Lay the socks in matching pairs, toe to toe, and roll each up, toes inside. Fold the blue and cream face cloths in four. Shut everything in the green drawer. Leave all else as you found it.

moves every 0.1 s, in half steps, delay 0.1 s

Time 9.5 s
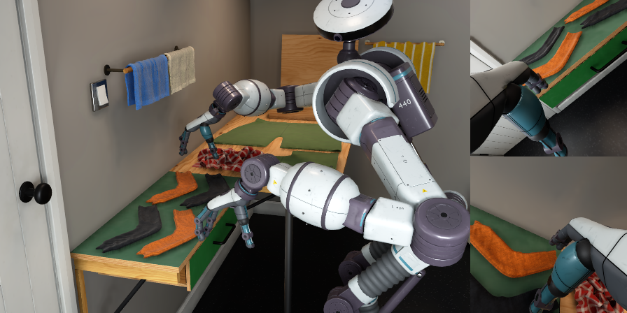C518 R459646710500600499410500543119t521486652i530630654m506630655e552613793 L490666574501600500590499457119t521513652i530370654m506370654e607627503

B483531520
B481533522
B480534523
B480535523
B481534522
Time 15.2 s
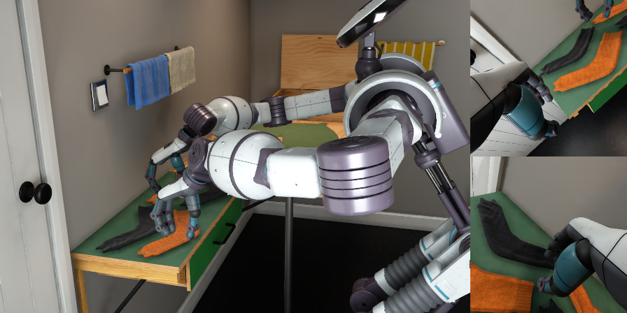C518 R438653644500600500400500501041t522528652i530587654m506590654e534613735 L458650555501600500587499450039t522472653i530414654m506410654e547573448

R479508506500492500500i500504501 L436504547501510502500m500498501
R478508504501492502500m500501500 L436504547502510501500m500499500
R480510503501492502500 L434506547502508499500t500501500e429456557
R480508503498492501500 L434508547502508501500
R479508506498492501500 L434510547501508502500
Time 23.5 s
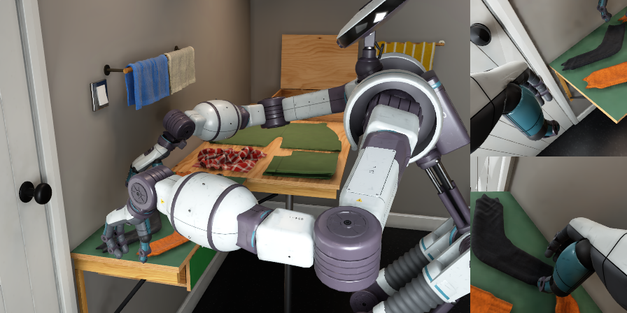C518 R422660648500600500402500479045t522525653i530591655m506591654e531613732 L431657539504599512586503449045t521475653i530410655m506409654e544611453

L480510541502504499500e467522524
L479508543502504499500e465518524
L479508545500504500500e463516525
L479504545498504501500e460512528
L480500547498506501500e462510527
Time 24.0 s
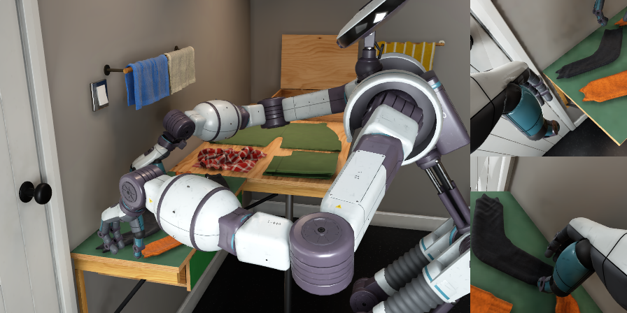C518 R422660648500600500402500479045t522525653i530591655m506591654e531613732 L426659550505599513584503446045t521475653i530410655m506409654e536615459

L480498549e462506527
L480498549498506501500e462504527
L480496547499506502500e462502527
L482494547499506502500e464500527
L483492544497506503500e466498526
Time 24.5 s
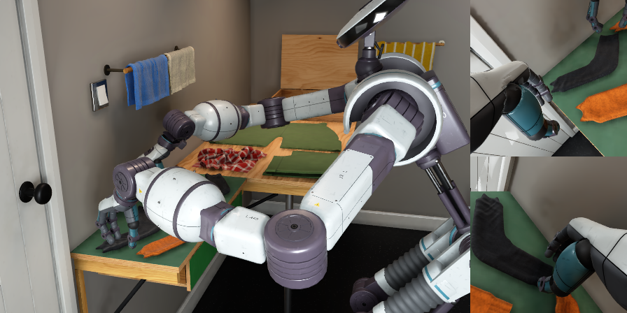C518 R422660648500600500402500479045t522525653i530591655m506591654e531613732 L420659563505599511581502441045t521475653i530410655m506409654e525617467

L483490544497506503500e466494526
L485490542497506503500e467492524
L486490539496504501500e467490524
L487490535496504501500e471490523
L487488535497504503500e473490522
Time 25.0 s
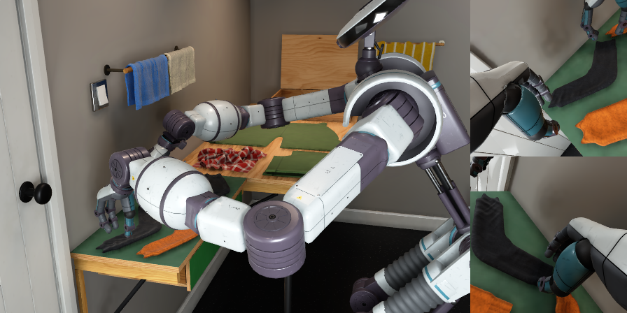C518 R422660648500600500402500479045t522525653i530591655m506591654e531613732 L416656575504600506577501437045t521475653i530410655m506409654e514615475

L488488532497504503500e476490519
L489488528495504504500e476488519
L490488525495504504500e480488516
L492490523497504503500e481490516
L491492519e485490513
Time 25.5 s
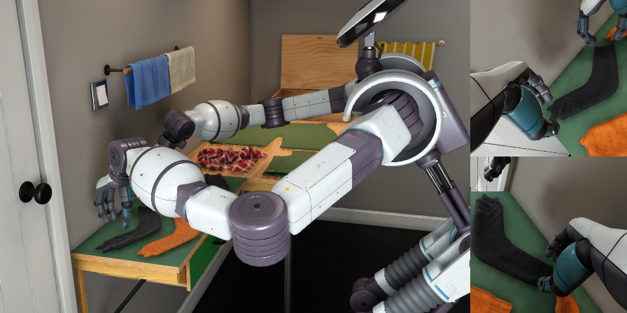C518 R422660648500600500402500479045t522525653i530591655m506591654e531613732 L413653582502600502575500434045t521475653i530410655m506409654e509612479

L492492517498502501500e485490513
L495492514497502503500e488492510
L497494511e491494507
L496494509498502501500e493494506
L497496505
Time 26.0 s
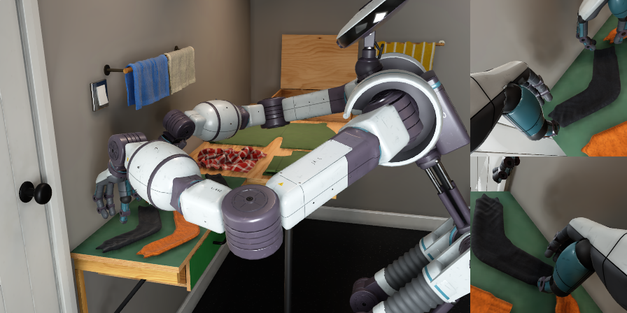C518 R422660648500600500402500479045t522525653i530591655m506591654e531613732 L411651586500600500574500432045t521475653i530410655m506409654e505610483

L499498502
R500502500
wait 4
L499502502
hold
hold
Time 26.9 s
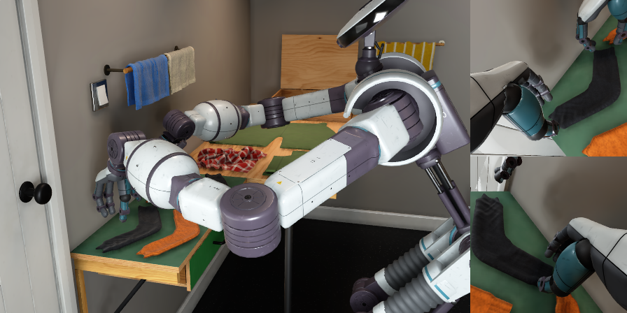C518 R422660648500600500402500479045t522525653i530591655m506591654e531613732 L411651586500600500573500432045t521475653i530410655m506409654e504610483

hold
R494508500t500502500i500498500m500498500 L493518506t500498500i500502500m500502500
R487516499t500504500m500499500 L487536512t500497500m500501500
R485524498t501514498i500492499m500496499 L485546513t501486498i500508499m500504499
R489524499t500502500i500498500m500498500 L489542511t500498500i500502500m500502500
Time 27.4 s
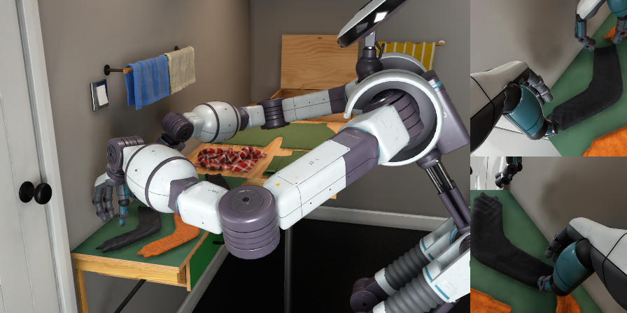C518 R420662648500600500402500479041t522528653i530589655m506589654e531614731 L409656588501600500573499432041t522472653i530411655m506411654e504611485

R496522499t500507499i500495499m500497500 L495542505t500493499i500505499m500503500
R501520498t499495501i500502501m500500501 L499542502t499505501i500498501m500500501
R502522499 L500544500
R500524500e502506501 L500542500
R500516500i500501500 L500528500i500499500e503504497
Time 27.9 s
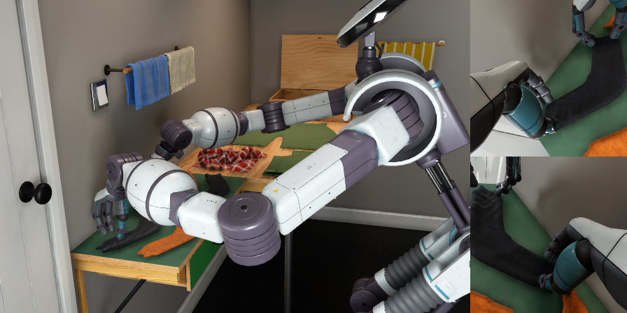C518 R420669647500600500402500479036t521530653i530587655m506587655e531617729 L408668589501600500573499432036t521470653i530414655m506413655e504616487

Rt500499500
hold
hold
hold
R498500501
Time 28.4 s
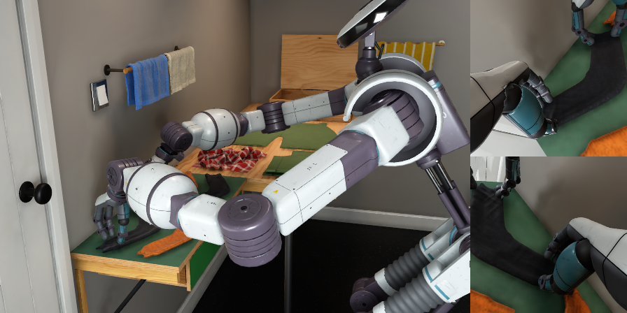C518 R420670647500600500402500479038t521529653i530587655m506587655e531617729 L408670589500600500573500432037t521471653i530413655m506413655e504617487

hold
R499496498
hold
hold
hold
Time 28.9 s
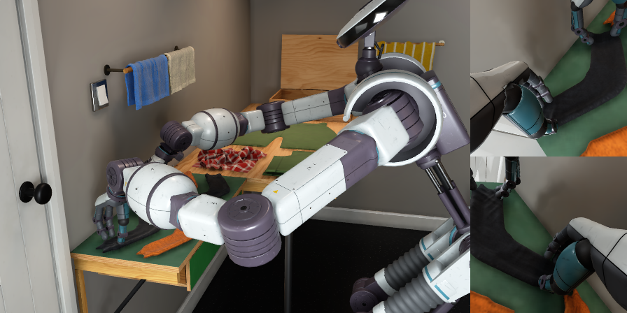C518 R419669647500600500402500479038t521529653i530587655m506587655e531617729 L408670589500600500573500432037t521471653i530413655m506413655e504617487

R498502501
R500504500 L500502500
R500504500 L500504500
R500506500 L500506500
R500506500 L500506500
R500506500 L500506500
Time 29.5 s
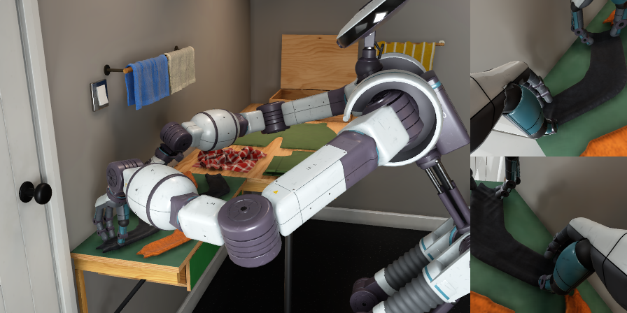C518 R419671647500600500402500479038t521529653i530587655m506587655e531618729 L408671589500600500573500432037t521471653i530413655m506413655e504617487

R500506500 L500506500
R500506500 L500506500
R500506500 L500506500
R500506500 L500504500
R500506500 L500504500
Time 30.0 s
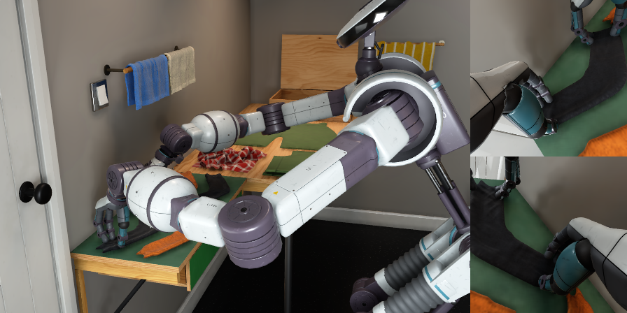C518 R419672647500600500402500479038t521529653i530587655m506587655e531618729 L408673589500600500573500432037t521471653i530413655m506413655e504618487

R500506500 L500506500
R500508500 L500506500
hold
L498502501
hold
Rt501500500
hold
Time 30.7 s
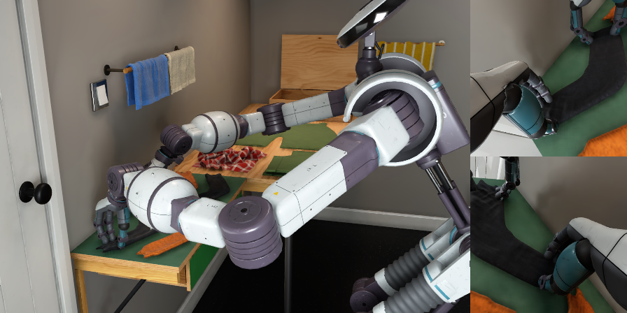C518 R419672647500600500402500479038t521529653i530587655m506587655e531619729 L408674589500600500573500432037t521471653i530413655m506413655e504618488

L499504498
Rm499500500 L499506498
L500508500
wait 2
Ri501500499
Rm501500499
Rt501499500
Ri500500501m501500500 Li501499500
Ri499500501
Rt501503500i499500500 L500508500m499500500
Rt501508499i499497499m500498500 Li500499500
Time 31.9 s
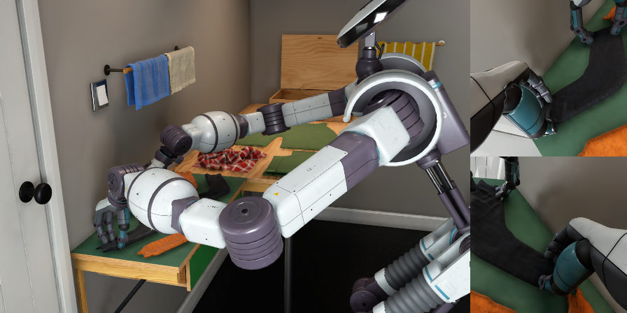C518 R419672647500600500402500479038t521529653i530587655m506587654e531619728 L408674589500600500573500432037t521471653i530413654m506413655e505619487

Rt501514497i500494498m500496499 Lt500498500i500501500m500502500
Rt502523494i500487497m500493498 Lt500495500i500504500m500505500
Rt503530490i500481495m500490497
Ri500484495m500491497 L500510500t500495500i500504500m500505500
R500504500t501515494i500489496m500492498 L500508500t500495500i500504500m500505500
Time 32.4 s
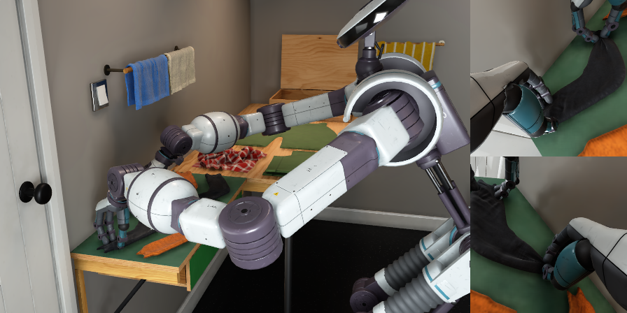C518 R419673647500600500402500479000t523556646i530573651m506577651e531619728 L408674589500600500573500432030t521467653i530416654m505418655e504619488

R500504500t501512496i500488496m500494499 Li500504500m500505500
R500506500m500495500 Lt500495500i500504500m500505500
Rt502510497i499488497m500495500 Lt500495500i500504500m500505500
Rt502512496i499486496m500495500 Lt500495500i500504500m500505500
R498508501t502513495i499485495m500495499 Lt500494500i500505500m500505500
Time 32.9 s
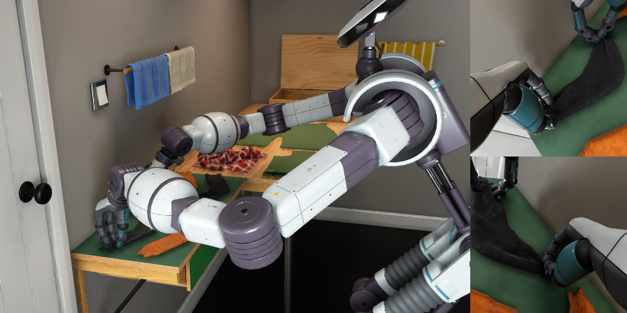C518 R419673647500600500402500479000t522559646i530571652m506570651e531619729 L408674589500600500573500432018t521462654i530421654m506425655e504619488

Rt503514494i499484494m500495498 Lt500494500i500505500m500505500
Rt503515493i499483494m500494498 Lt500494499i500505500m500505500
Lt500493499i500505500m500505500
Rt503516493 Lt500493499i500505500m500505500
R499508502t503517493i500483493m501495498 Li500505500m500505500
